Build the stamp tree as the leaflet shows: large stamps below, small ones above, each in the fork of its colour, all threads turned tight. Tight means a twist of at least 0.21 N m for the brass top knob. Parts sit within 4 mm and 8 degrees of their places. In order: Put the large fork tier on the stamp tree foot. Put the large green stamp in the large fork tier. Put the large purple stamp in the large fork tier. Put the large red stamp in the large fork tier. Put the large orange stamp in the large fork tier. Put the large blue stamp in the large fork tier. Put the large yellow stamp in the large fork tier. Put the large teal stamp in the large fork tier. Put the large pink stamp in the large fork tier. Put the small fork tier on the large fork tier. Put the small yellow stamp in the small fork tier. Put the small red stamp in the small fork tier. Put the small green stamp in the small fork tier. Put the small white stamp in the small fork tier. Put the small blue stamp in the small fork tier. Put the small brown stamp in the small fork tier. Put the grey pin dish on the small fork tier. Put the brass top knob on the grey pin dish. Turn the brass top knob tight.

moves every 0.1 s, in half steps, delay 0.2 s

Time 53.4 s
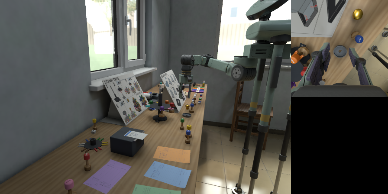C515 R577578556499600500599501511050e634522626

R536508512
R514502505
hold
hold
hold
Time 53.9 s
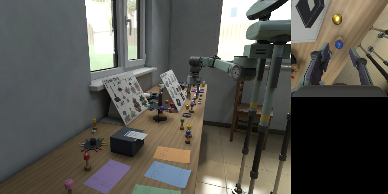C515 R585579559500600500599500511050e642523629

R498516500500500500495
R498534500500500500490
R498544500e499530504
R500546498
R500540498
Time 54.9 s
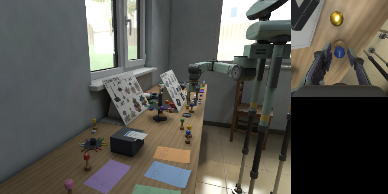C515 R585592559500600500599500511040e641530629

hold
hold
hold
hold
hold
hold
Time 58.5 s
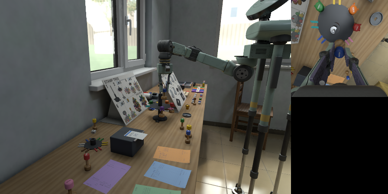C515 R524556512501600500599499511023e581508577

R427518473
R450512482
R473506492
hold
hold
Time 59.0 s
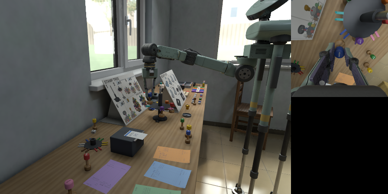C515 R505560504501600500599499511023e574512561

hold
R500522502
R502544501
R503560503
R503562505
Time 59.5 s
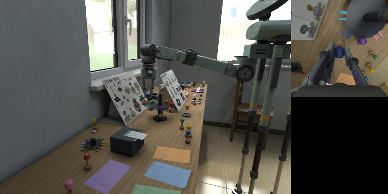C515 R505565505500600500599500512023e574514562

R509550510
R514532515
R519518520
R520514522
R518512522
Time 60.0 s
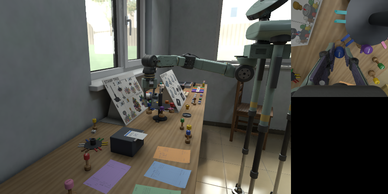C515 R507577507500600500599500511023e575519569

R517514520
R514516515
R509516510
R503510503
hold
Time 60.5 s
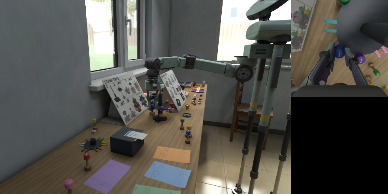C515 R511580513500600500599500511023e577520575

R500500500
hold
R500500500500500500511
hold
hold
hold
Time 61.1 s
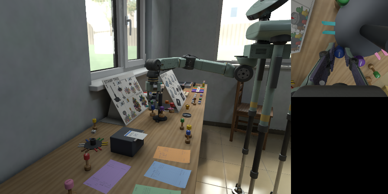C515 R512581513500600500599500511026e577520575

R500498500
R500480500
R502460500
R505456495
R510464489
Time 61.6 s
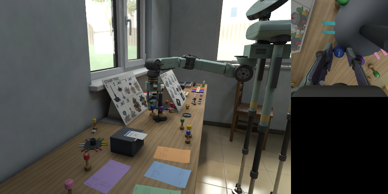C515 R512578513500600500599500511034e577518575

R517478479500498500500
R527490468500496500504
R543500450500496500500
R556508434500496500507
R564512426500494500500
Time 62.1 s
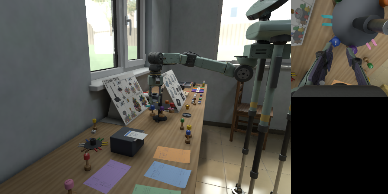C515 R517572507500600500599500513036e578515574

R567514423500494498503
R567514423500494498500
R569514421500494498503
R569514421500494500500
R567512423500494500503
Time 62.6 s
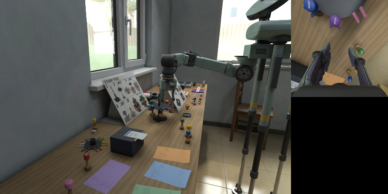C515 R535575487500600500598500518045e575515567

R565512424
R564512426500496498500
R549510442500494498500
R533506461
R516504482
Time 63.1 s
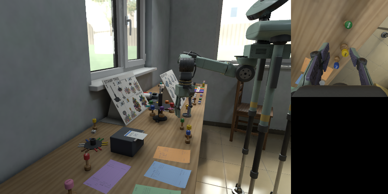C515 R553578467500600501597500523050e572515554

R507502494498500500500
R500500500
hold
R500502500500500500494
R500516500
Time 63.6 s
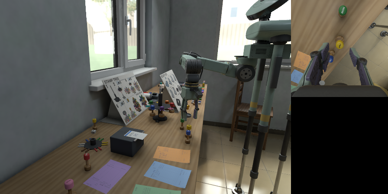C515 R556579463500600500597500524050e572515552

R502530500500500500490
R502542500
R502548501
R500540500
R498530500
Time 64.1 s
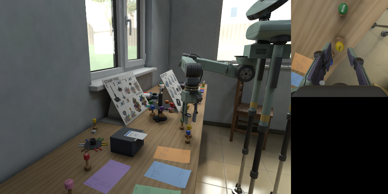C515 R556586463500600500597500524040e571519552

R500516500
hold
hold
R498500500500500500461
hold
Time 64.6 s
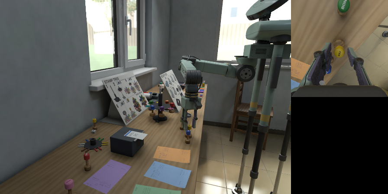C515 R556592463500600500597500524040e571521552

R500500500
hold
hold
hold
hold
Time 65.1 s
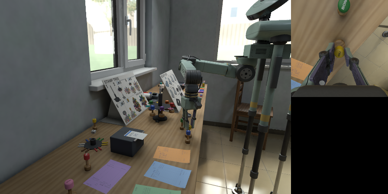C515 R556592463500600500597500524023e571521552

hold
R500496500
R500478500
R500454500
R500434500
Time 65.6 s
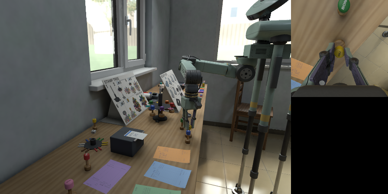C515 R556591463500600500597500524023e571520552

R500424502
R500430506500498500500
R499444513500496500500
R497454521500494500500
R497460528500492498500
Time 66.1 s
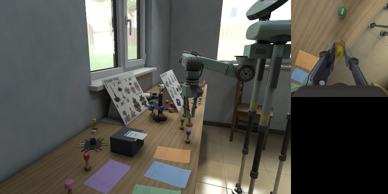C515 R556572464500600499597501525023e573511554

R495468536502490500500
R493476545502488500500
R492484551500486500500
R491490564500484500500
R490496583500480500500
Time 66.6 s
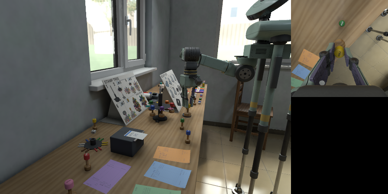C515 R554564475500600500594500535023e576508563

R486496598500474500500
R483496603501472498500e531522583
R480496600501474498500
R477498597502474500500
R472496596502474501500
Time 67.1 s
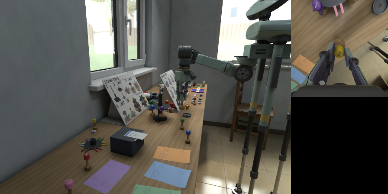C515 R550563500500600499583500555023e583512584

R468498595500474500500
R463498592500474500500
R458496589502474500500
R456496587502474500500
R451496591500472500500
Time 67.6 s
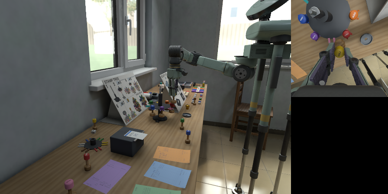C515 R542562523500600499569501573023e592516599

R445498594500472502500e526484522
R447496592500472502500e522476515
R449494585502474501500
R459498566502480501500
R471500549500484502500
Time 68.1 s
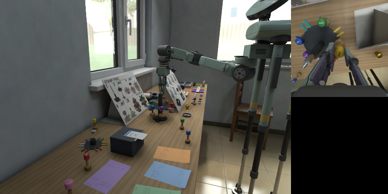C515 R527561550500600499546500589023e598515604

R487498524
R496498507
R500500500502500500500
hold
R500504498
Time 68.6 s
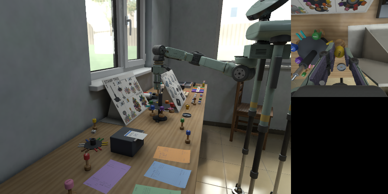C515 R523561557500600500540501592023e598516604

R499520496
R499542496
R501558496
R500560494
R500548485
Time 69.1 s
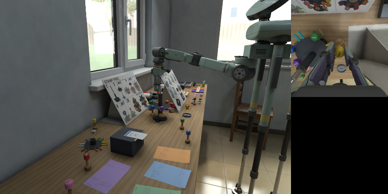C515 R523569556500600500540500592023e598519605

R500530477
R503520472
R503514470
R501512471
R501514473
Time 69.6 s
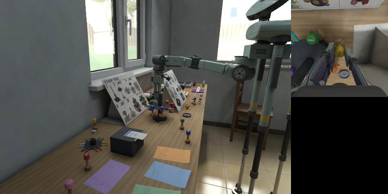C515 R523577551500600500540500592023e595523604

R501516481
R501516487
hold
hold
hold
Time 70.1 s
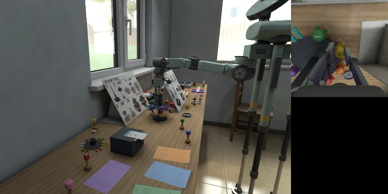C515 R523581545500600500540500592023e594525602

R500502500500500500511
hold
hold
hold
R500486502
